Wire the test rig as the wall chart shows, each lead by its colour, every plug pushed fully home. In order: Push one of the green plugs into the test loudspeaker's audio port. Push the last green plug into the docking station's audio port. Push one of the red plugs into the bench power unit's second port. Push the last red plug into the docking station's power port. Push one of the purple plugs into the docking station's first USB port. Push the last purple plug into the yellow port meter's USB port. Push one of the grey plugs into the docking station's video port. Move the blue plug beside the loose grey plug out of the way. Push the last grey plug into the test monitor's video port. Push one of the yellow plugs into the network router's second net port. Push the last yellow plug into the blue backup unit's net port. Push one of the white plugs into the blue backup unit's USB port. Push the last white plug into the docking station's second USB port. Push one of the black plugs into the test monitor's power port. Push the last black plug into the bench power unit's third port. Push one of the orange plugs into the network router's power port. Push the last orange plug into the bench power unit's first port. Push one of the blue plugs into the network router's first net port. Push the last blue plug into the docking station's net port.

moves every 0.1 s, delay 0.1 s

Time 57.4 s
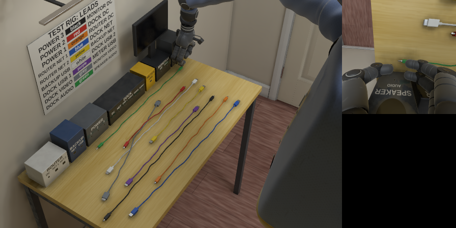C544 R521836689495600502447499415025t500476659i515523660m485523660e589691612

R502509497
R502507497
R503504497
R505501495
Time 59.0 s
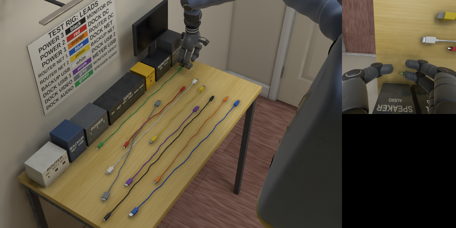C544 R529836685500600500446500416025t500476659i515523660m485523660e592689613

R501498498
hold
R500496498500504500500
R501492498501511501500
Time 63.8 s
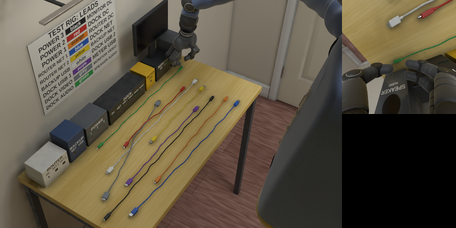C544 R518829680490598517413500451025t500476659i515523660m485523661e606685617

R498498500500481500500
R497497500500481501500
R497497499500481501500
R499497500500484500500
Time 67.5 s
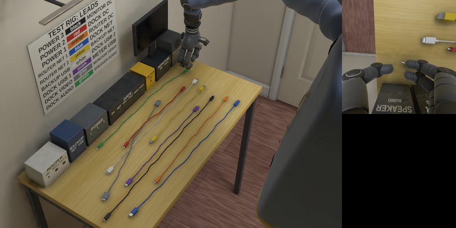C544 R529836685500600500447500415025t500476659i515523660m485523661e592691613

R501494497501508501500
R501490497501516501500
R502488497501518502500
R500487497501517502500
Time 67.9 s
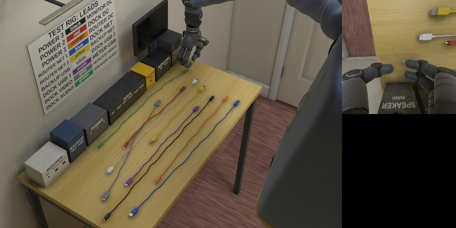C544 R529834684499600501434500425025t500476659i515523660m485523661e596690614

R501487497502517502500
R499487496502518502500
R500487497501518501500
R499487496501517501500
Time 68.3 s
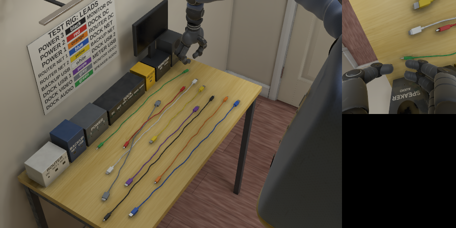C544 R529829684497600505416500445025t500476659i515523660m485523661e604688616

R499487496502517501500
R499487496502518501500
R498487495502518501500e500499500
R498488494502517501500
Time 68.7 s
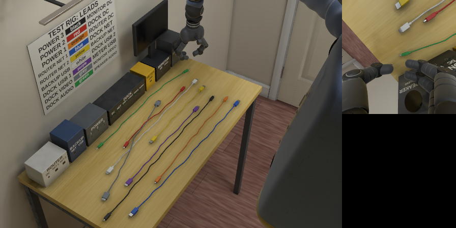C544 R528824683497600509405500470025t500476659i515523660m485523661e608687617

R496491492502517500500
R495495490502518500500
R494500490503518500500
R496504491502517500500
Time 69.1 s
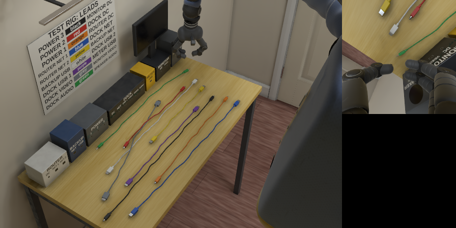C544 R526822680500599513400500497025t500476659i515523660m485523661e610686617

R497507491502517500500
R499507493503518500500
R500509494503517499500
R500509495502517499500e481511494
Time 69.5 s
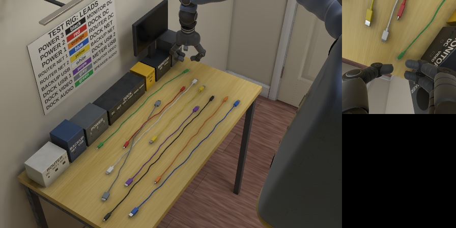C544 R525826677504599516403500524025t500476659i515523660m485523661e608690616

R499507496502517499500
R499505498502517499500
R498504499502514499500
R497502500502510499500
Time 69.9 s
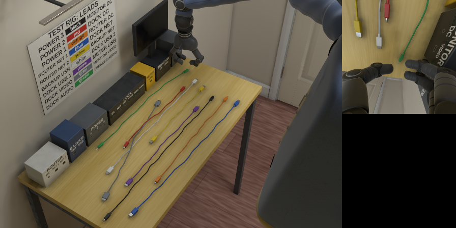C544 R525830677510598517412500548025t500476659i515523660m485523660e602694614

R498499500501505500500m500501500
hold
Rm500502500
hold
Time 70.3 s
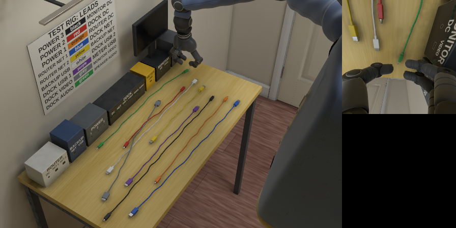C544 R525830677510598518416499554024t500476659i515523660m485522660e600696613

R498499499500501499500m500503500
R496504497499507499500
R494511495499513499500
R495516495499516498500m500504500
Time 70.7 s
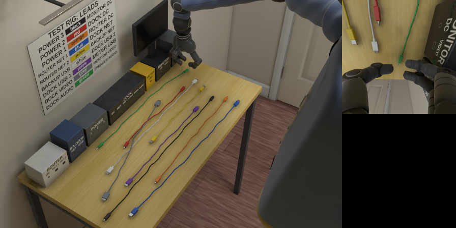C544 R524832676511598517420498560024t500476659i515523660m485521660e599697613

R497517497499516498500
R497518499498510498500m500501500
R500522502m500499500
R498519503i500504500
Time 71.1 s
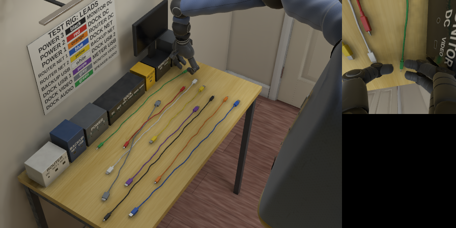C544 R524838675511598516432496574024t500476659i515520660m485525660e597702611

R496508500i500506500
R496501499i500508501
Ri500510501
Ri500510501
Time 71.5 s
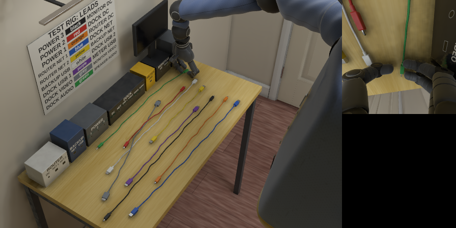C544 R524842675512598515433497574023t500476659i515518659m485524660e594705609

Ri500511501
Ri500511502
R495497500i500512502
R494496501
R493495502i500512502
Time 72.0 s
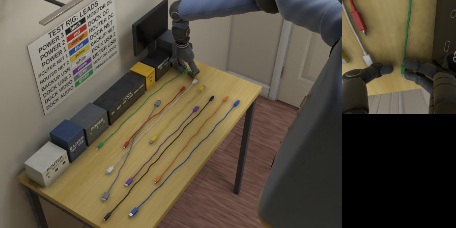C544 R524843675513598515433497574024t500476659i515521660m485524660e593706609

R492495503t500502499i500505501m500497500
R491495504t500503499i500501500m500499500
R491496504t500505498i500499499m500497499
R492497503t500507497i500499499m500495498
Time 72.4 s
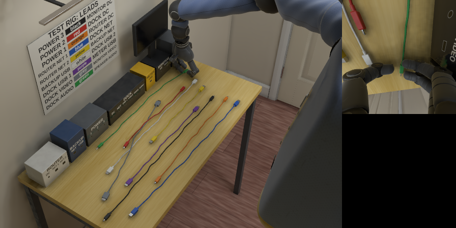C544 R524842676513598516432497574018t500478658i515514659m485522660e592705609

Rt500507498i500501500m500494498
Ri500502501m500495499
Rt500504499i500503501m500496499
Rt500504499i500503501m500496499
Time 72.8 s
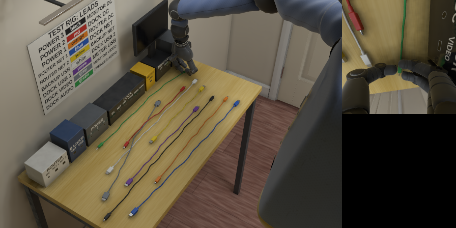C544 R523841676512598516433497574004t500485656i515507656m485516658e592705609

Rt500504500i500503502m500496500
Rt500504500i500502502m500496500
Rt500503500i500502502m500496500
Rt500504499i500501501m500496500
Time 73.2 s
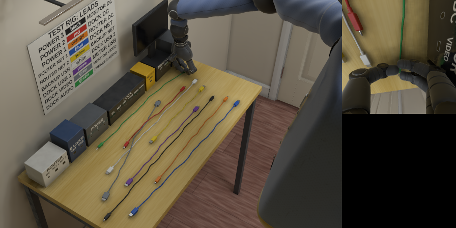C544 R522842676513598515433497574000t500490656i515505657m485512658e591705608

Ri500501501m500497500
R498496499t500502500
R498493499t500499502i500504503m500501502
R498488499i500504502
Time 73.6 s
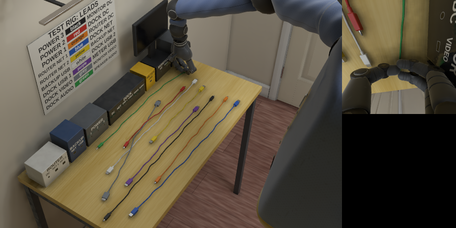C544 R522841677514598514433499574000t500491656i515504657m485508658e589706608

R498483499t500500501
R498481499t500501500i500503501m500500501
R498482499e487493498
R498488500t500502499i500502500m500499499
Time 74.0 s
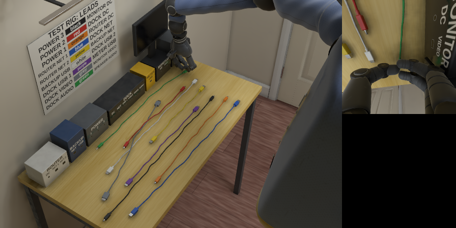C544 R522836676515598514433500574000t500490658i515504658m485510660e590703609

Rt500501500i500502501m500499499
hold
Rt500501500
R498495500
R499491500t500497500i500507501m500503501
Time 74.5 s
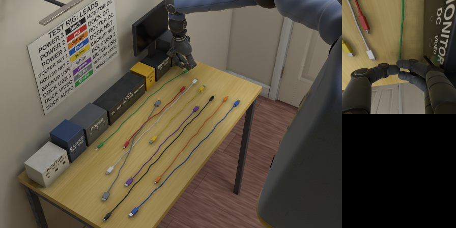C544 R522835676515598514432500574000t500491658i515504659m485509659e590701610

R499487499t500490502i500512501m500510501
R498485499t500486501i500518501m500513501
R498486499t500488501i500516501m500511500
R499490500t500493500i500513501m500510501
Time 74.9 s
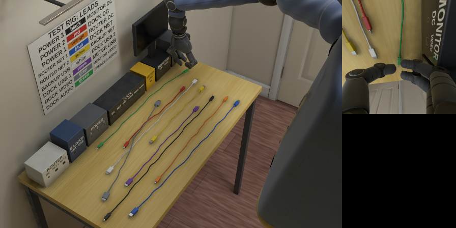C544 R522831676515598514432500574013t500480659i515515659m485515659e591699610

Rt500498499i500510501m500510501
R498495502i500508500m500511501
Ri500506500m500511501
Rm500512501
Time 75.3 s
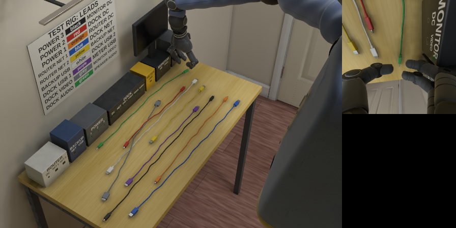C544 R523830676515598514432500574023t500476658i515525660m485518659e592698611

R499495501i500503501m500513502
R500495500i500502501m500513502
Ri500500501m500513502
hold
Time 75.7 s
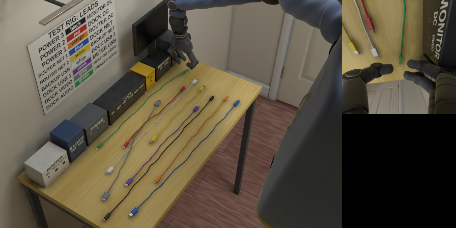C544 R523830675515598514432500574027t500476658i515528660m485522660e593698611

Ri500498500m500511501
Ri500497500
Ri500497500
R498495502i500497500
R498498502
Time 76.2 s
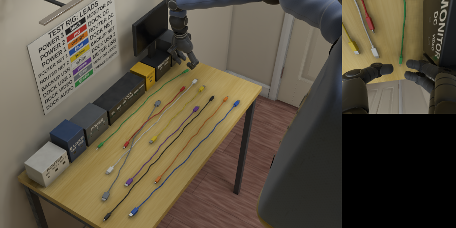C544 R523830675515598514433499574026t500476658i515525661m485524660e594698611

R498511502i500498499
R498524502
R498527502m500507500
R497523502m500503500
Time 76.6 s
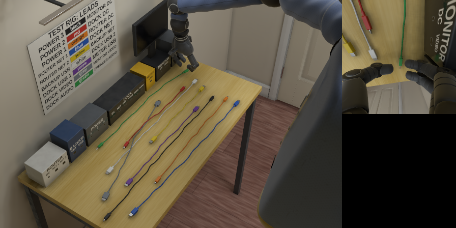C544 R523834676513598516433496574026t500476658i515520660m485528661e594701611

R496521500i500504500m500498500
R495508499497500495500i500505501m500493500
R495501499i500508501m500493499
Ri500510502m500494499
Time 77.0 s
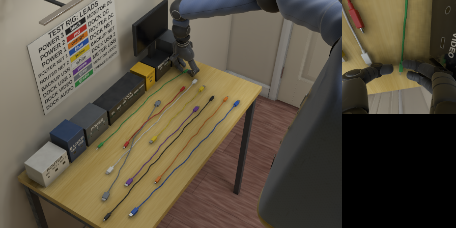C544 R524842676512598516433496574024t500476658i515516658m485529661e594705609

R495500499i500511502
Ri500512502m500499500
Ri500513502
R494498499i500513502
